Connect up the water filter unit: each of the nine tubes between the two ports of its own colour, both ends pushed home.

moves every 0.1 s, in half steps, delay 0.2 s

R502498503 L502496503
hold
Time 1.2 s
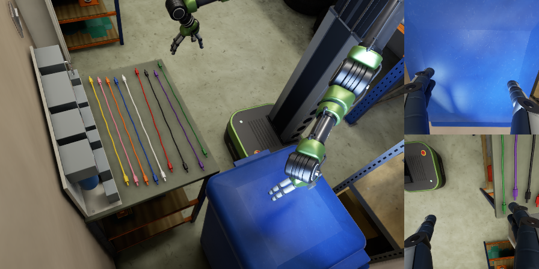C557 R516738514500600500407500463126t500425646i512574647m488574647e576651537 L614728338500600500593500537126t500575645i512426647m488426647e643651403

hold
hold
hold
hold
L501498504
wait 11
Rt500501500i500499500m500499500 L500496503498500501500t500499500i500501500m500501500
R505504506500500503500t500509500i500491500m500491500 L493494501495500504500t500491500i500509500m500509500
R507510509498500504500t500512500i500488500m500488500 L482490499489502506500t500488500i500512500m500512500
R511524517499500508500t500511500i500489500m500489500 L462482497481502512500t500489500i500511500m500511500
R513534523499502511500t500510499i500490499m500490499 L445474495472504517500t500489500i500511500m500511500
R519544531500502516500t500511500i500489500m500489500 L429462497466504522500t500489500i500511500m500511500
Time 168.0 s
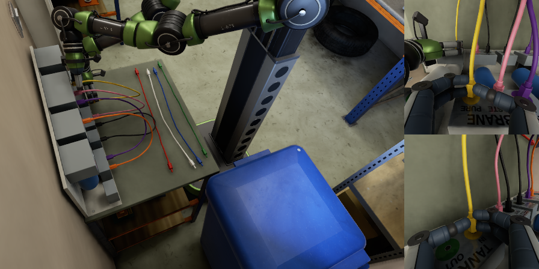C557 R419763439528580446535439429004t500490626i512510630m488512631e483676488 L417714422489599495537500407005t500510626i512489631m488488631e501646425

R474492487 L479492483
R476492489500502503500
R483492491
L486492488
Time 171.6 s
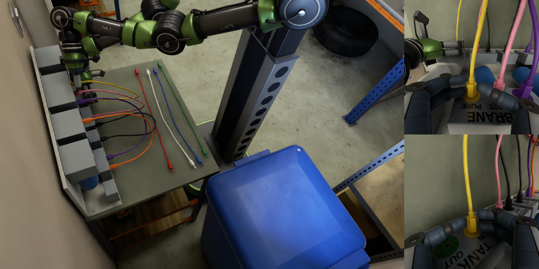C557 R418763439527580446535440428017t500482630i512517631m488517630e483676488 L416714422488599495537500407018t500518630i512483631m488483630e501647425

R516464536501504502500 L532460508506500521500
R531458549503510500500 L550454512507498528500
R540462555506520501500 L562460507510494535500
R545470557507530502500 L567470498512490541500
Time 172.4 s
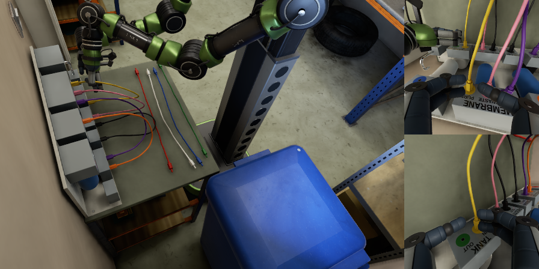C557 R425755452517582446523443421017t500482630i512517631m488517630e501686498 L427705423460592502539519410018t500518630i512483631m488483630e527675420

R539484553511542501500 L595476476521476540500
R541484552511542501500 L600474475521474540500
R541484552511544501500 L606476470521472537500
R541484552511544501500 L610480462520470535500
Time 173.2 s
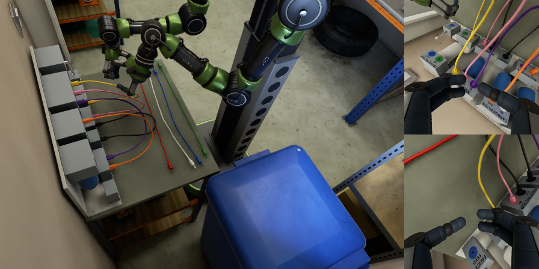C557 R436750469491589455483454413017t500482630i512517631m488517630e521691506 L458699413426567502548554431018t500518630i512483631m488483630e569690411

R537492550511542501500 L599532402511456494500
R534494547511542501500 L596536399511454491500
R533500545511544501500 L592540397509454493500
R532504544512544503500 L590544398509454493500
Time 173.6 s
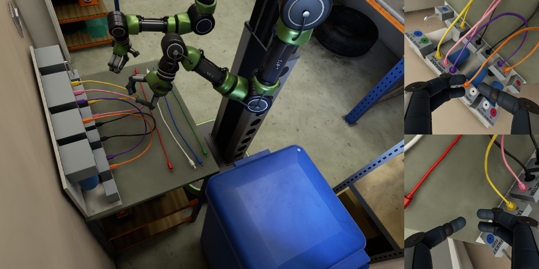C557 R441749477480591463463458417017t500482630i512517631m488517630e530691509 L474702398427567489562559449018t500518630i512483631m488483630e584691410

R531506542512544503500 L588552405511454491500
R531510539511542501500 L584560413513454490500
R527512537510542503500 L579574425513452487500
R527516537510542503500 L569584438514454486500
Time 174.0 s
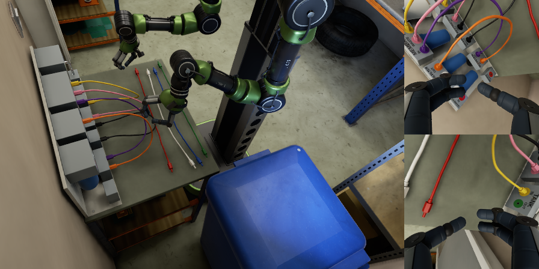C557 R446749485471593475445463426017t500482630i512517631m488517630e535691510 L489710382434571476575559470018t500518630i512483631m488483630e593690412

R527516537511542501500 L558596454516454485500
R527516537511544501500 L549606469518456484500
R527516537511544501500 L542616482519456482500
R526516536512544503500 L536622494520458480500
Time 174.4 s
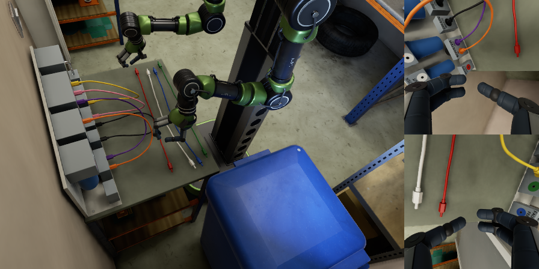C557 R450752491466593488429466438017t500482630i512517631m488517630e539691512 L499724372447578467583555495018t500518630i512483631m488483630e595690415

R526516536511542501500 L530624502521460478500
R524516534510538503500 L525618506521462478500
R521514530508532501500 L521600504518468481500
R516510523507526502500 L515578503513474484500
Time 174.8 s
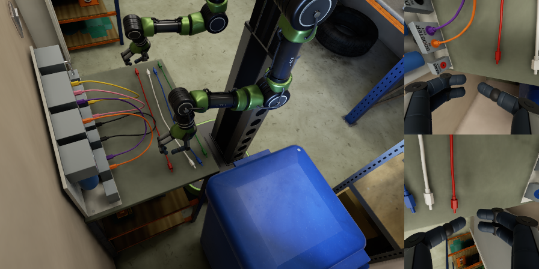C557 R454754497464593502416469455017t500482630i512517631m488517630e542690512 L505743370464586465587545520018t500518630i512483631m488483630e591690414

L512548503
R506502508
L504508502503498498500
hold
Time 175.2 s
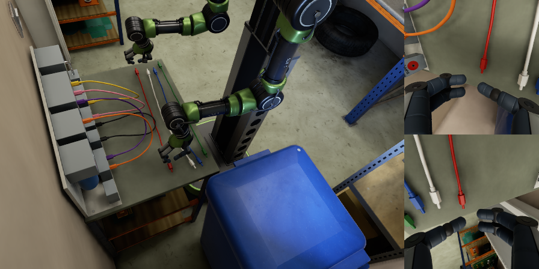C557 R456756500464593511411469466017t500482630i512517631m488517630e543690513 L508756371476591467587536535018t500518630i512483631m488483630e587691413

hold
hold
hold
hold
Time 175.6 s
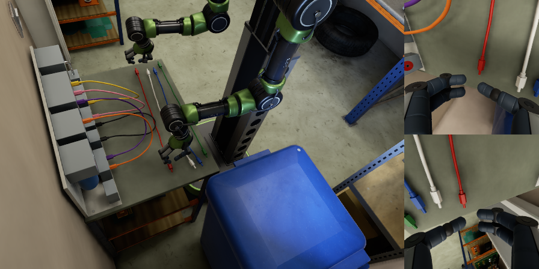C557 R456756501464593511411469466017t500482630i512517631m488517630e543690513 L508757371477592468587534536018t500518630i512483631m488483630e586691412

R502516496502498496500t500498500i500502500m500502500 L499518506501504494500t500502500i500498500m500498500
R504536492503494490500 L497538510503508488500
R504560486506488482500t500498500 L493564513505512478500
R505574483509484475500 L490576516508514471500
R505572483510486474500 L490570513509512470500
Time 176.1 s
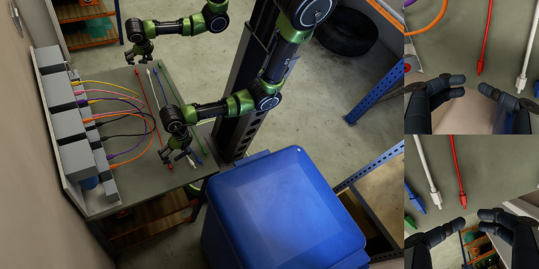C557 R456759500466593511411472464020t500481630i512518631m488518630e540690512 L508760372479593470589531534021t500520630i512482631m488482630e583691411

R504562489508490478500 L495554509507508474500
R503542495506496482500 L498536504507504479500
R502528499504498486500 L502524503505502483500
R503514500503500490500
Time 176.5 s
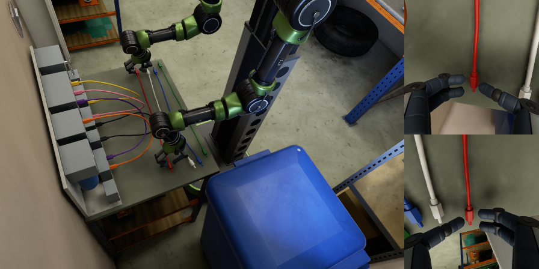C557 R457771498478596514411486457021t500480630i512519631m488519630e532691509 L506771374492596475594515529022t500520630i512481631m488481630e572691408

L501506502
hold
hold
hold
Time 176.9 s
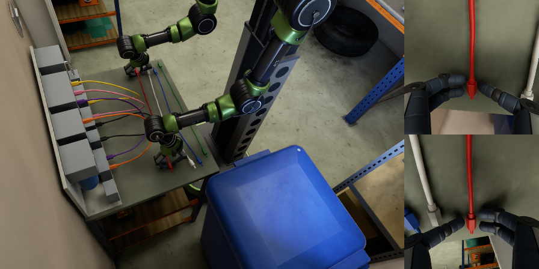C557 R457773498483597516411491456021t500481629i512519631m488519630e529691508 L506773374498597476595509529021t500520629i512481631m488481630e569690407

R502502499t500503500i500495499m500496500 Lt500496500i500504500m500504500
Rt500504500m500495500 L501502502t500495500i500505500m500505500
Rt500504501i500495500 Li500505500
R500502500t500504501i500495500m500495500 Lt500495500i500505500m500505500
Rt500504501i500495500m500495500 Lt500496500i500505500m500505500
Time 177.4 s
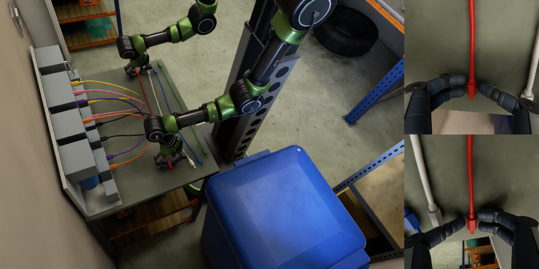C557 R457774498483597516410491456014t500484629i512515630m488515630e528691508 L506773374498597476595509529014t500516629i512485631m488485630e569690407

Rt500502500i500498500m500495500 Lt500500501i500502500m500505500
Rt500504497i500497498m500497498 L500502500t500492495i500507496m500507496
R500502500t500515490i500488493m500488493 Lt500481487i500515491m500515491
R500494500498500504500t500523482i500481488m500482488 L503498500498500504500t500475479i500521486m500520486
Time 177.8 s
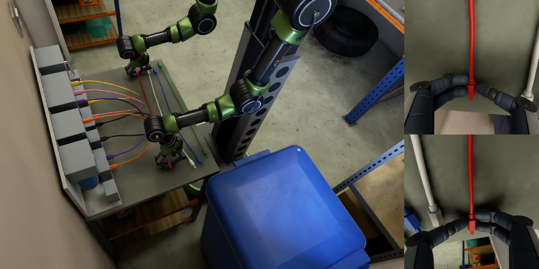C557 R457773497483597516410491456009t500486629i512512631m488512631e528691508 L506773374498597476595509529009t500514630i512487631m488488631e569690407

R503482500496498508500t500523481i500480488m500480487 L503492500498500507500i500520487
R503470500494498512500 L504486502497500512500t500479483
R506466501496498514500t500518486i500481487m500481487 L504480502496500514500t500482486i500519488m500520487
R503472500t500515490i500484490m500483490 L504474502496500514500t500484489i500516490m500517489
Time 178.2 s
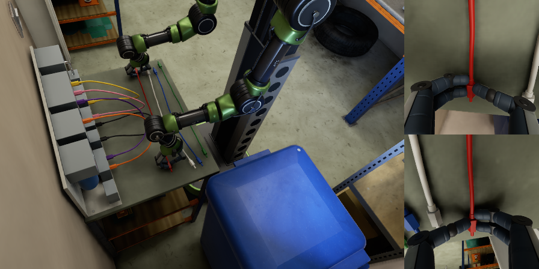C557 R457772497481597514411489456004t500491625i512511631m488513631e531691509 L506773374496597476595511529004t500509626i512489631m488487631e571691407

Rt500513492i500485491m500485491 L503472500496502514500t500486491i500514491m500515490
L503478500
Rt500514491
L502494499500500503500t500484488i500516489m500517489
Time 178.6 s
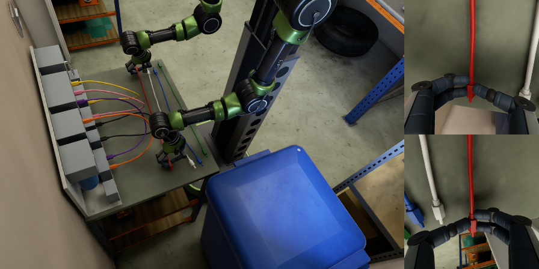C557 R457768497476596513412484456004t500490626i512511631m488513631e534691510 L506769374488596474594519528004t500510626i512489631m488487631e576691409

Rt500516489i500484489m500483489 Lt500482487i500518488m500519488
Rt500518487i500482488m500481488 L502498499t500480484i500520486m500521486
Rt500520484i500480486m500480486
R504492502496498501500 L504492502500500503500
